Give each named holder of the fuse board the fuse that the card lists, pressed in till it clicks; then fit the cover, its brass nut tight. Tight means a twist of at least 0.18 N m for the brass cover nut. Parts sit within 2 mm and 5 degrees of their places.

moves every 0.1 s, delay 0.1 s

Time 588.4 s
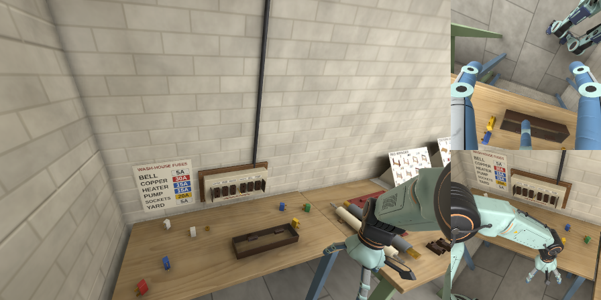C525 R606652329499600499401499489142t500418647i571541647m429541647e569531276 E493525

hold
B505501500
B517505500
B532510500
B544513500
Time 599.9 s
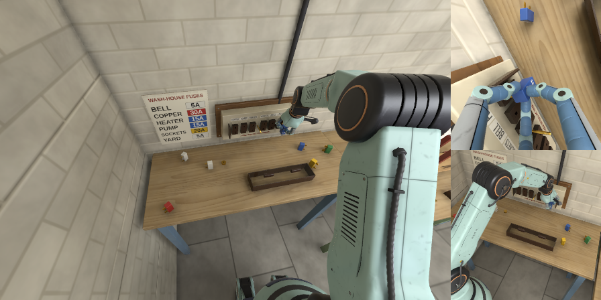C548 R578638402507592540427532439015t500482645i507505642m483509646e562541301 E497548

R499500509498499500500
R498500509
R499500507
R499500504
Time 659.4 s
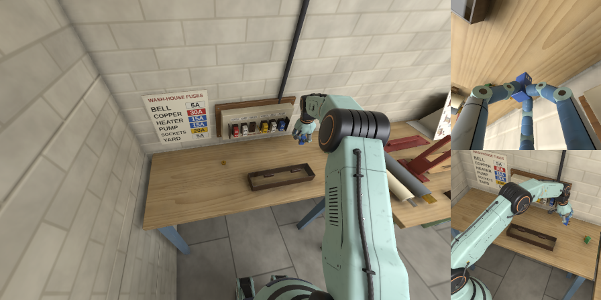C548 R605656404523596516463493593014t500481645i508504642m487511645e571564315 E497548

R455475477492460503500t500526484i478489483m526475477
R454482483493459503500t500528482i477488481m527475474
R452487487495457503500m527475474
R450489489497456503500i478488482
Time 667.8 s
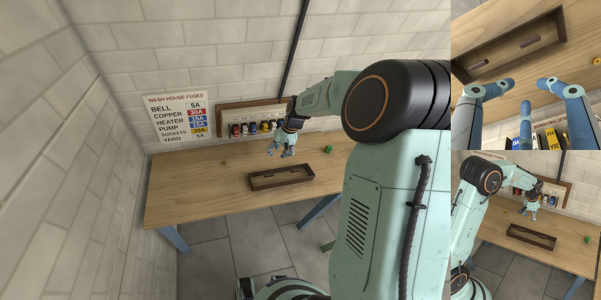C548 R563646369496600507431492572048t500467646i527516647m473516646e558534294 E497548

R517517485495536499500t500471500i529517500m471517500
R513522489496527499500i519511499
R507525494498516499500t500490500
R503522497499507499500
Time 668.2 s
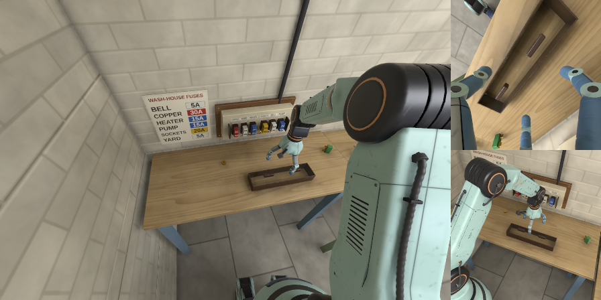C548 R570654362499600500475500597124t500431647i561535647m439535647e560536296 E497548

R501516499
R500508500
R500503500500500500500
hold
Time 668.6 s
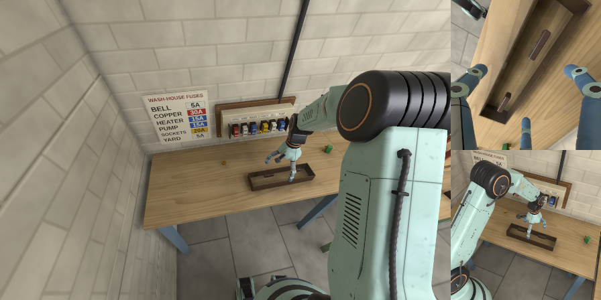C548 R571661362500600499481501598132t500426647i563537646m436537647e561539299 E497548

hold
R500504500
R500509500
R500514500
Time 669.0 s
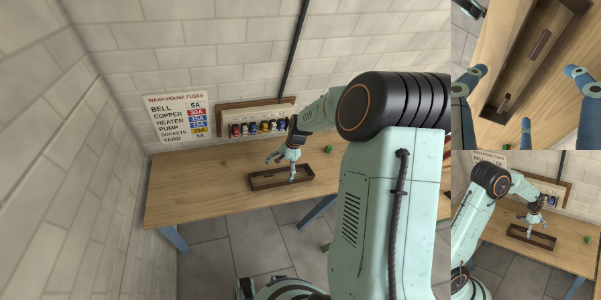C548 R571663362500600499481501598132t500426647i563537646m436537647e561540299 E497548

R500518500
R500519500
R500518500
R500516500
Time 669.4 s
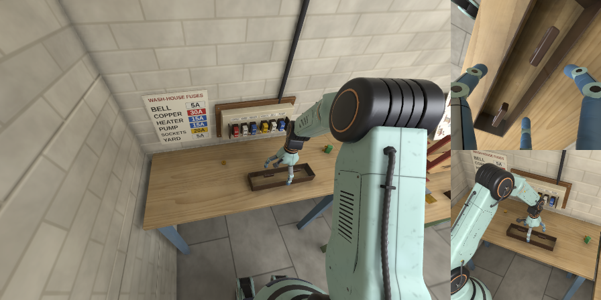C548 R571670361500600499481501598132t500426647i563537646m436537647e562543303 E497548

R500515500t500507500i495497500m504497500
R500512500t500513500i489494500m510494500
R500508500i490494500
Rt500507500i490494500m509494500
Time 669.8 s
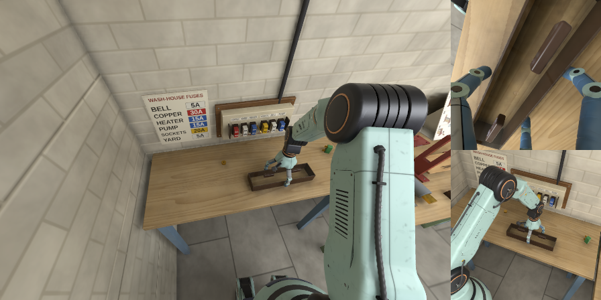C548 R571676361500600499481501598116t500435647i557533647m443533647e562547306 E497548

Rt500504500i489494500m510494500
Rt500492500i489493500m499500500
Ri490493500
Rt500512501i489491500m514491500
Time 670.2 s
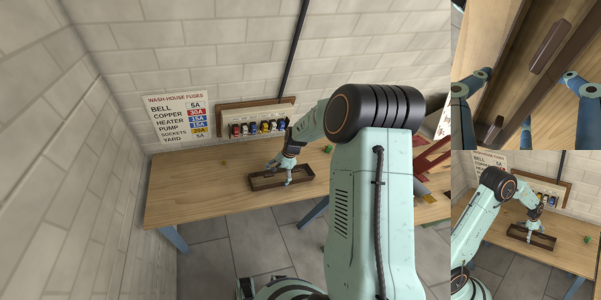C548 R571676361500600499481501598104t500433647i546528646m448530647e562547306 E497548

Rt500529499i473484494m534480494
Rt500540495i462477486m546474486
R500496500i465475486m534476489
R500490500t500547490i471470483m526472486
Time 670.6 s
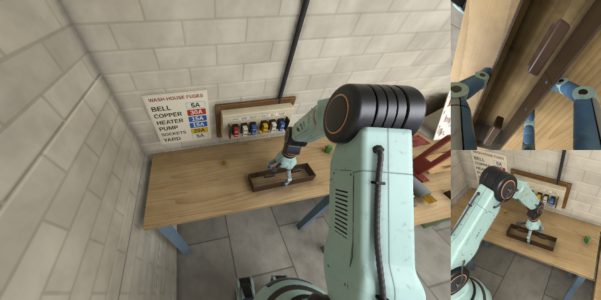C548 R571676361500600499481501598076t500437647i526526644m473527645e562547306 E497548

R500479500t500543493i485470489m511473492
R500469500t500536496i496472495m501476497
R499464501503500499500t500528498i506475498m491481500
R497465502507499498500t500522500i512482501m486487501
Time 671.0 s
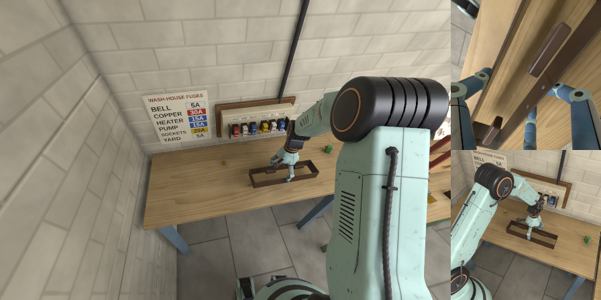C548 R571666361500600500481500598072t500436646i521526644m476526645e562543302 E497548

R493475504512499497500t500519500i514487501m485491501
R491483506518499497500t500517501i509494501m492494501
R491488507521498497500t500515501i506496500m495494500
R491489507522498498500t500518501i495492498m506490498
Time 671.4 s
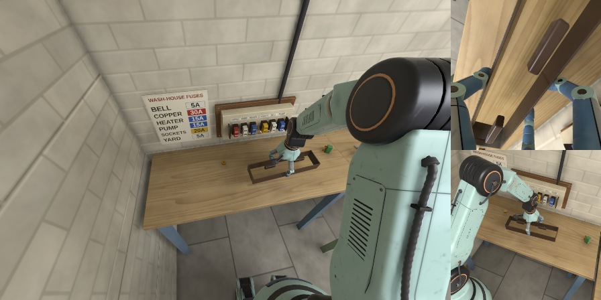C548 R569657364504598518480484597082t500435645i530525646m467527646e559533292 E497548

R490490507522498499500t500526500i485486495m516485495
R490490507522498500500t500534498i477481490m525480490
R490491507522499501500i478482491m523480491
R490491508521498502500t500531498i486483494m514484495
